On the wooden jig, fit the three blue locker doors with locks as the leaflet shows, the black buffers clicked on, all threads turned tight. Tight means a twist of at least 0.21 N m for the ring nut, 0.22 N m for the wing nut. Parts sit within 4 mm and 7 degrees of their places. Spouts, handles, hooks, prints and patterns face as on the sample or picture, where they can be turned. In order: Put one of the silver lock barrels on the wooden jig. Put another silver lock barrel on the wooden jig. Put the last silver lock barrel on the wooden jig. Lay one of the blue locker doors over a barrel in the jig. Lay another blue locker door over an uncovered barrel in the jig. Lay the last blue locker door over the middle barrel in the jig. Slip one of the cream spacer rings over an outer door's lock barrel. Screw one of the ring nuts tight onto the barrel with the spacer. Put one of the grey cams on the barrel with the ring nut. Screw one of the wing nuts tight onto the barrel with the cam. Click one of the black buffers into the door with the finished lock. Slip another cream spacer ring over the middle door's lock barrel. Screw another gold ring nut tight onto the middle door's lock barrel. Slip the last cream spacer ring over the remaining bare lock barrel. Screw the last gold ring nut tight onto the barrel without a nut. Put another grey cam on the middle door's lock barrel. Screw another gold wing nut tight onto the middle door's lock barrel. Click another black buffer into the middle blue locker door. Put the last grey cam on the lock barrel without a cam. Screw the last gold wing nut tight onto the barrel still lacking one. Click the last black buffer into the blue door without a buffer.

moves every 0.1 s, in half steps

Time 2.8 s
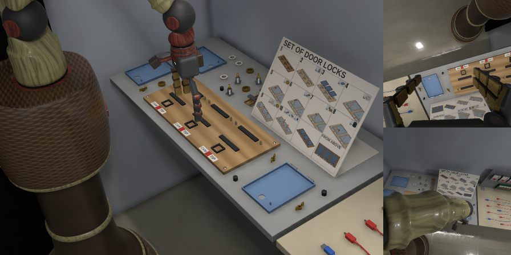C537 R480710555499600500469499595132e414564583

R496496502
B502495500
B509484500
B516470500
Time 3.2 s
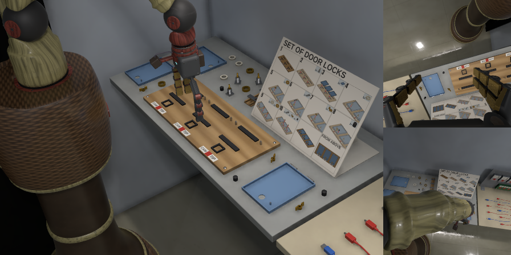C537 R482709553500600500469500595132e416564581

B520462501
R507504489 B520462501
B516470500
B508485500
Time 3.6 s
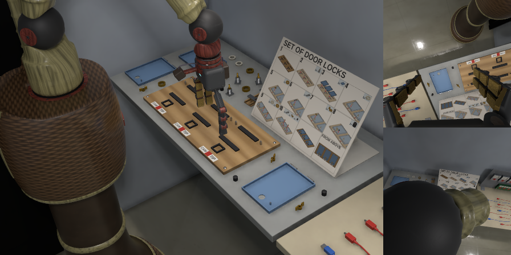C537 R496711539498600501469499595132e429564569

hold
hold
hold
hold
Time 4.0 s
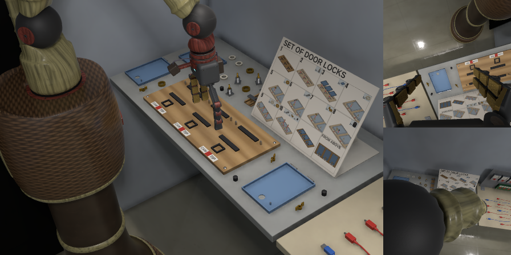C537 R493709542500600500469500595132e428563569

hold
hold
hold
hold
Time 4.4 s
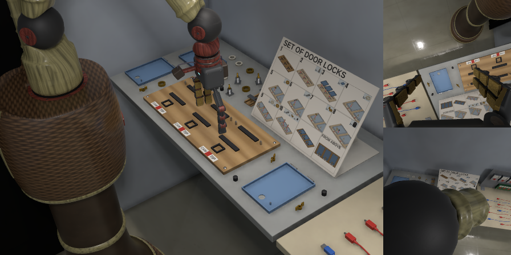C537 R495710540499600501469499595132e429564568

hold
hold
R500502500
R500514500e506520498
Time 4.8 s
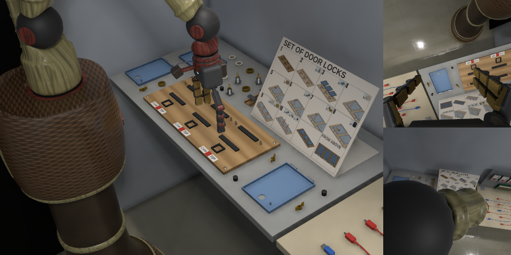C537 R494710541499600500469499595132e429564568

R498530500e504536500
R494544502e504548500
R496542502e506548500
R496536502e504544500
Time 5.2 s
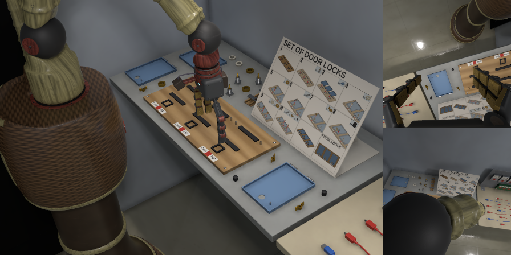C537 R494720541499600500469499595132e429572568

R498524500e502534500
hold
hold
hold
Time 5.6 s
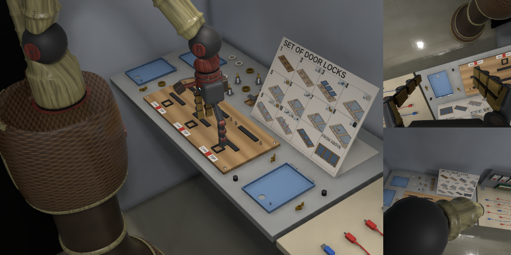C537 R494722541499600500469499595132e429576569

R496498502
hold
R498498506500500500460
R501500518500500500460
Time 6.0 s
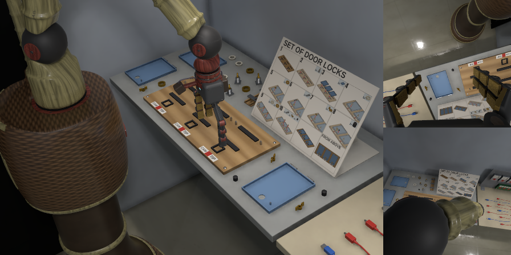C537 R495722541499600500469499595132e429576569

R507506540500502498460
R517512567
R523516591500500498460
R528518604500500500460
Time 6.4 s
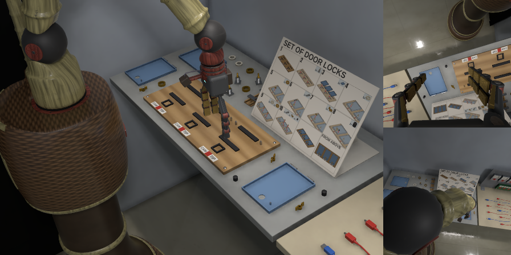C537 R499725556500600500470500595109e432577574

R528520608502502500460
R530520610502502500460
R528522610502502500460
R528520610502502498460
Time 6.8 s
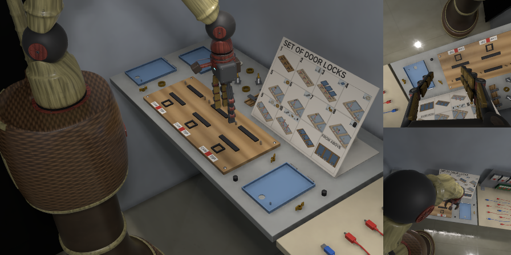C537 R505731579499600499471500596072e438580584

R530520610502502498460
R528520612502504498465
R528522612
R530522610502502500500
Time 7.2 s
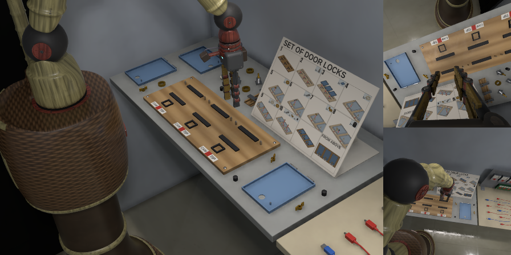C537 R512735602499600499473501596036e444584595

R530520610502502500500
R530520610
R530520610502504498500
R530520608
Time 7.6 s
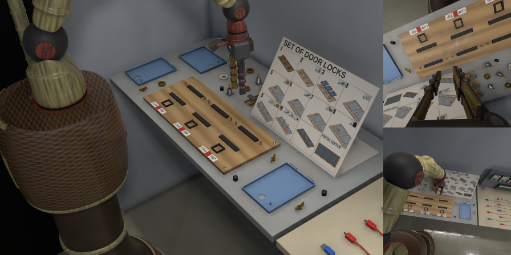C537 R518740625499600499476501597032e450591607

R530520608504502500500
R530522608504502500500
R532522608502504500500
R532520610
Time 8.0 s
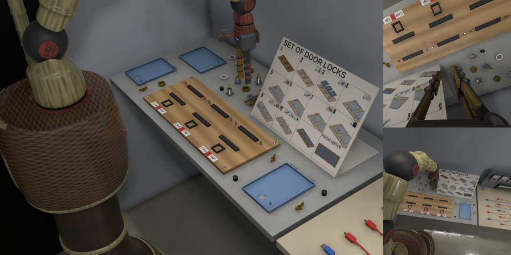C537 R524745645499600499477501597032e456600620

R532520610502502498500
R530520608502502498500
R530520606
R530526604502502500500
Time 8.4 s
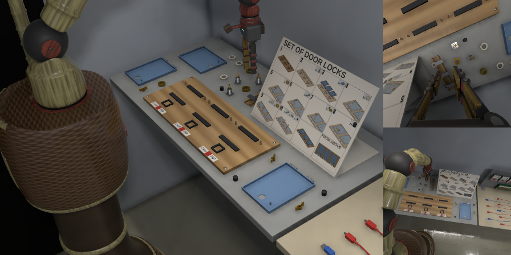C537 R532751671499600499479501598032e460611633

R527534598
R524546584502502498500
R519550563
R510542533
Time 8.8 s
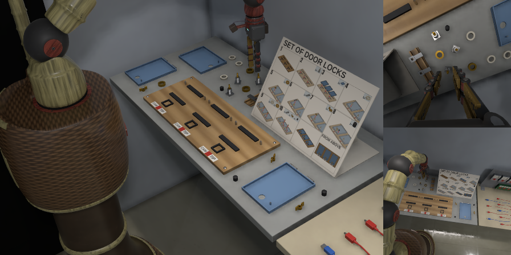C537 R536761688499600498480501598032e464626643

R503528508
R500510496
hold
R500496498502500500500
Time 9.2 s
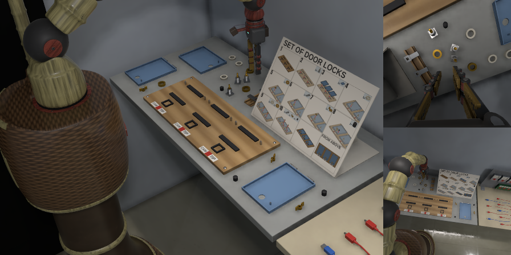C537 R537764688500600499480501598032e465629644

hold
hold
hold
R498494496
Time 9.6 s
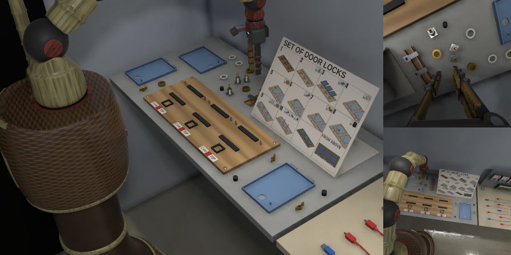C537 R537764689499600500480500598032e465630644

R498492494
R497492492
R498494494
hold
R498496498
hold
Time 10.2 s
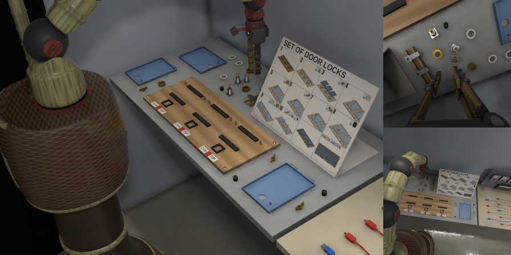C537 R537763688499600500480500598032e465629644

R496494498
R488492503500502500500
R477492510500506500500
R459494519500514500500
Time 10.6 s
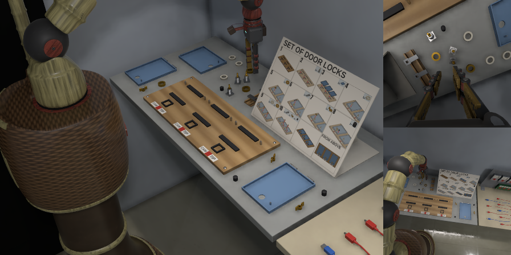C537 R533763690499600500483500599032e464628645

R454496523502518500500
R463498519502512500500
R476502508500506500500
hold
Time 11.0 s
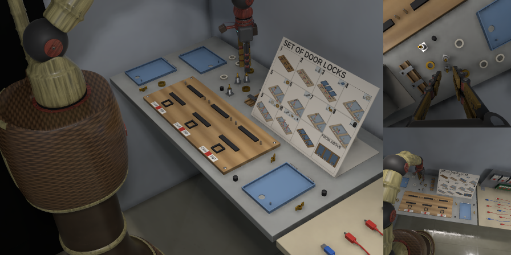C537 R527763693500600500491500600032e461625647

hold
hold
hold
R498506498
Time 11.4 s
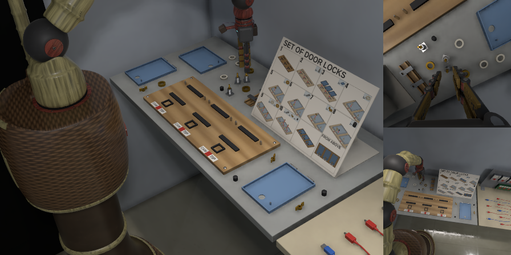C537 R527764693500600500491500600032e461625647

R498516498500502500500
R498524498
R500522498502502500500
R498526498
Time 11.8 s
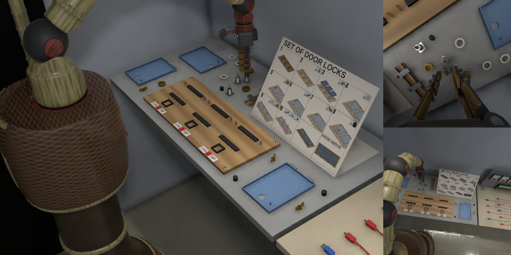C537 R527769693499600500492500600032e462629648

R498526496
R498522498
R500514498
hold
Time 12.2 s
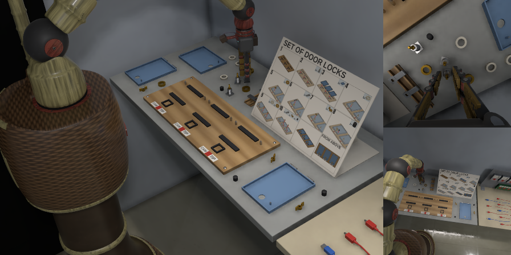C537 R527774693499600500492500600032e463633649

hold
R498494496500500500468
R498496496
hold
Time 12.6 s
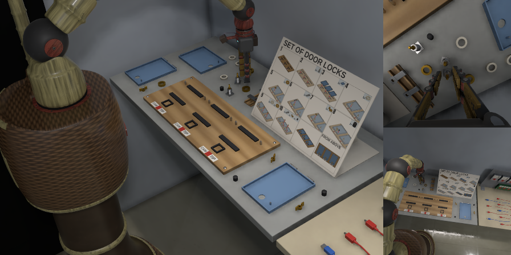C537 R527774693499600500492500600032e463633649

hold
hold
hold
hold
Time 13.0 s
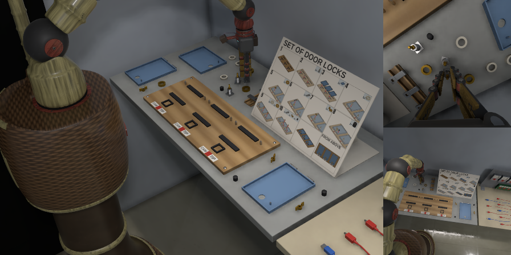C537 R527774693499600500492500600018e463633649

R498496498
hold
hold
hold
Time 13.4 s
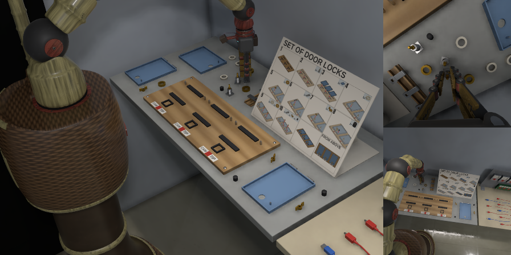C537 R527774693499600500492500600016e463633649

hold
hold
hold
R498482498
R498466496
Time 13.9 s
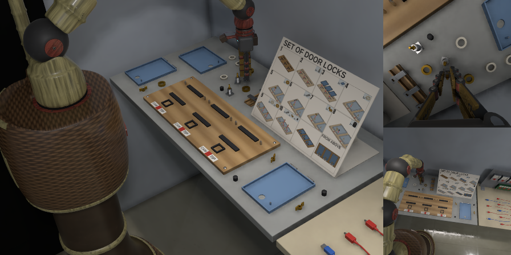C537 R527772693499600500492500600016e463632649

R493440490
R482422477
R467418458500496500500
R449432435498490500500
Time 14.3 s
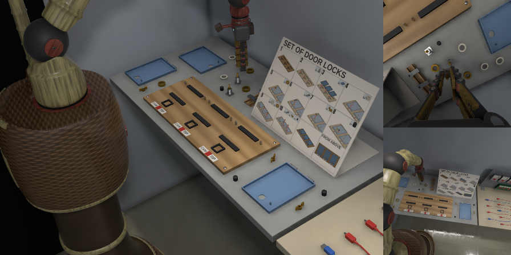C537 R522758688500600501490499600016e458619644

R436458420498486502500
R434476415500482502500
R429494411500480502500
R429496411498480500500
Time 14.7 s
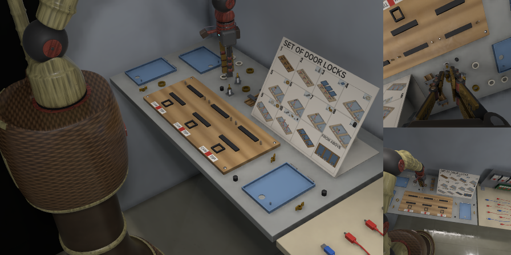C537 R508754670500600501477499597016e451605635

R429498411498482500500
R429496411498482502500
R427498411498480502500
R429496411498480500500
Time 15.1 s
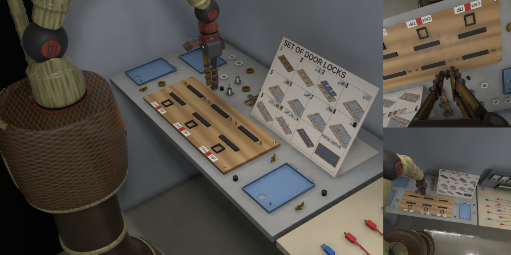C537 R493754652500600500464499593016e445596627

R429498411498480500500
R429498411500480500500
R429508411500482502500
R434518415498484502500
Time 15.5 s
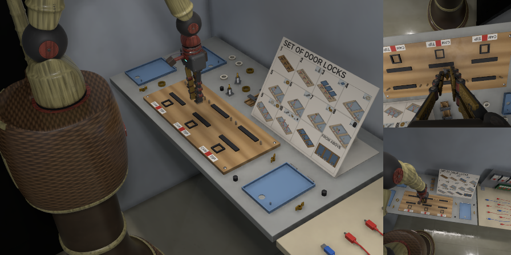C537 R479755634499600501452499588016e440590617

R445538430498488500500
R460552449498492500500e534530494
R476550472e538536501
R491534489500498500500e526530504
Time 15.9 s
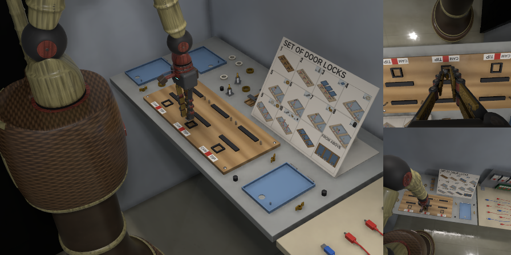C537 R472765625499600500447499585016e445595615

R496516496e512518503
Re506506502
hold
hold
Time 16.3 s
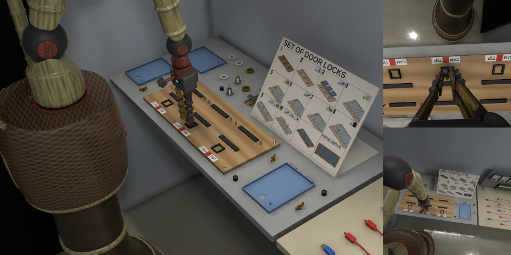C537 R471767624499600500447499585016e446596615

hold
hold
R500498500
R500500500
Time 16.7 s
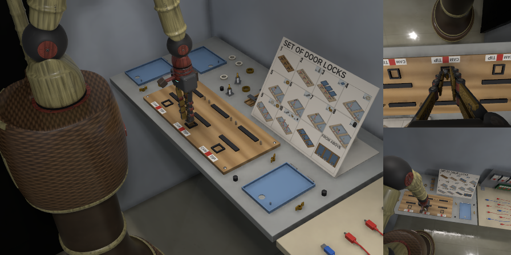C537 R471767625499600500447499585016e446596615

hold
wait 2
R502496496
R504498496
R504500496
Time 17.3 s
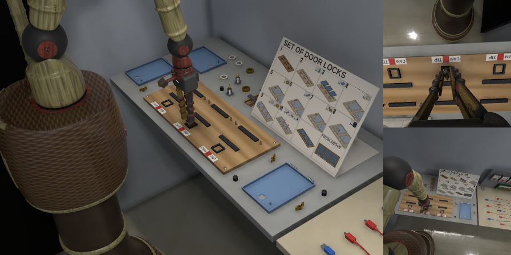C537 R472767625499600500447499585016e446597615

R502502496
R500504498
R498506498
R498508498
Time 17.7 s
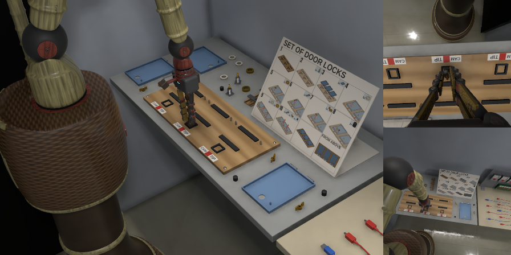C537 R472769624499600500447499585016e448598615

R498508498
hold
R498500498
hold
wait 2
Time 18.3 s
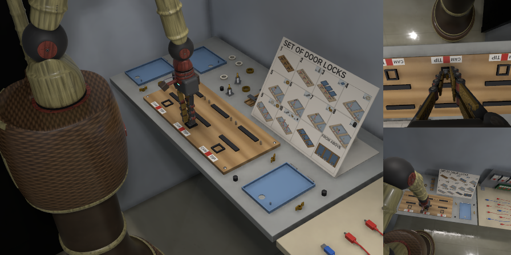C537 R472770624499600500447500585016e448599615

R498498498500500500512
hold
hold
hold
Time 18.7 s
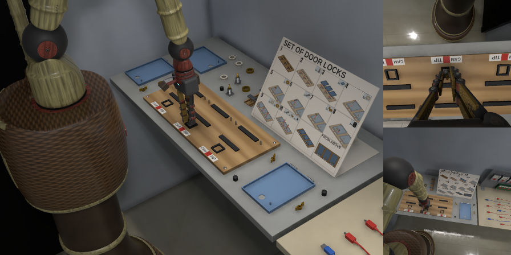C537 R472770624499600500447500585016e448599616

hold
R500498498
hold
hold
hold
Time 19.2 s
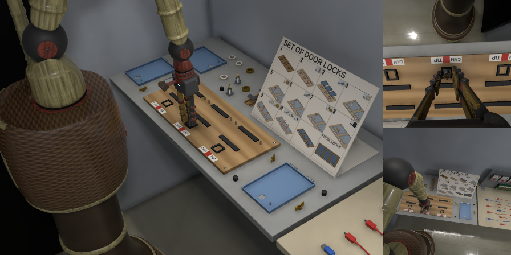C537 R472770624499600500447500585028e448600616

hold
R500482498
R500464498500500500504
R504438504
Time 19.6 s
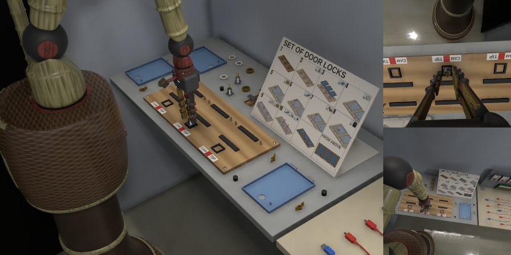C537 R472766624499600500447500585028e447597615

R511422515
R535432546500498500500
R555456572500496500500
R569480589500494500500
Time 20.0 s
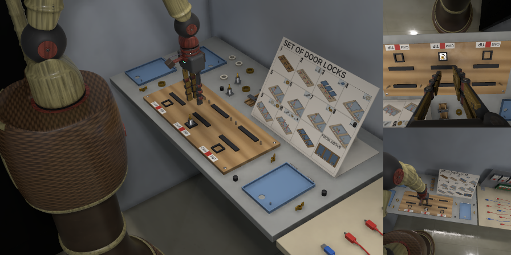C537 R481754636500600500445500584032e441590617

R573492593500494500500
R571496591500494500500
R569496589502494500500
R569498589502492500500
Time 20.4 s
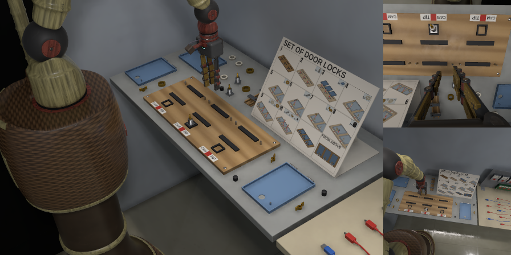C537 R496754655499600499442500581032e446596627

R566506587502492500500
R560522580502494498500
R551536565502496498500
R531538540
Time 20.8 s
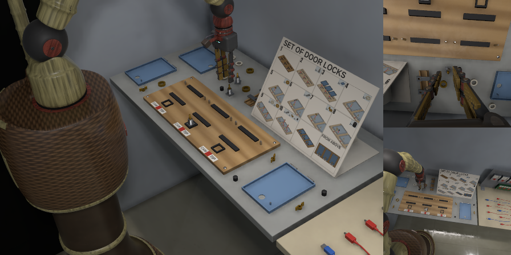C537 R509760671499600499438500579032e452607636

R513530515
R500516500
hold
R498496496
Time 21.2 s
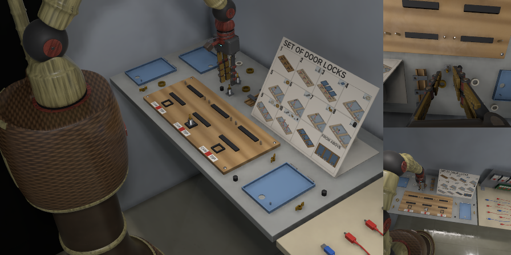C537 R509764672500600499438500579032e454611638

hold
R500500498
R500506498
R498514496500502500500
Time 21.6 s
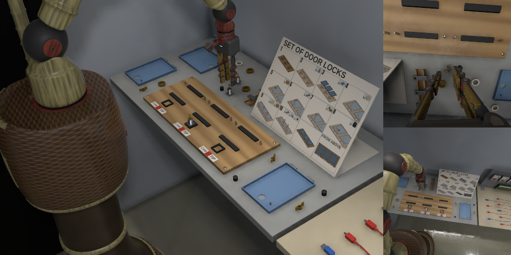C537 R510765673500600499438500579032e455611638

R498520496500504500500
R498522498
R498526498
R498528498
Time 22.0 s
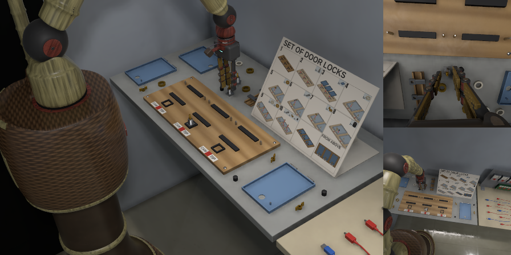C537 R509771672499600499440500580032e456615639

R498524496
R500512498
R500504498
hold
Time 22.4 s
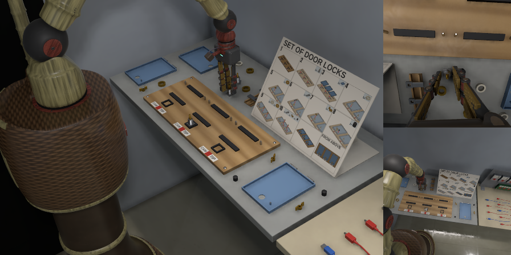C537 R509774672500600499440500580032e458618640

hold
R498496498502500500468
hold
hold
